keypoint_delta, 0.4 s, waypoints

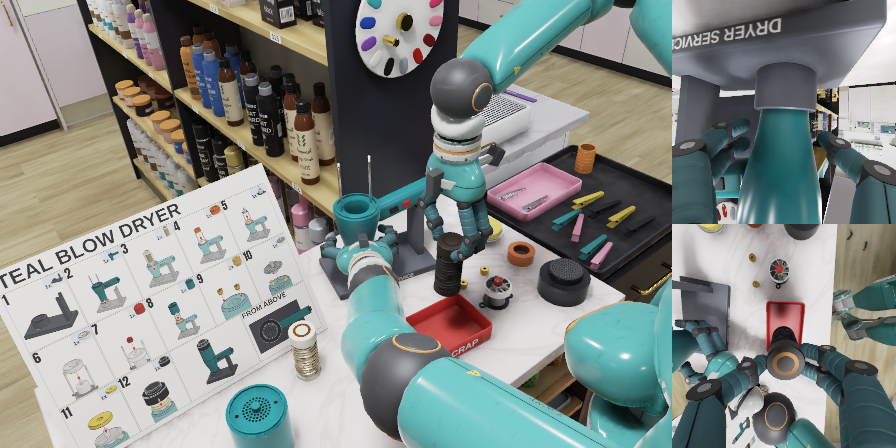R 124 531 646, -1 100 0, 57 1 -82, 31, tips 0 -24 144, 12 24 146, -12 24 146. L -11 650 814, -9 34 94, -100 -1 -9, 74, tips 0 46 145, 12 -45 147, -12 -45 147. Base. Camera 735, -5 60 80, 100 8 0

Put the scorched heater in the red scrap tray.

R507548493514501490482500507t500534484i500471488m500471488 L500500500495500500504500501t500500500i500500500m500500500 B500500500
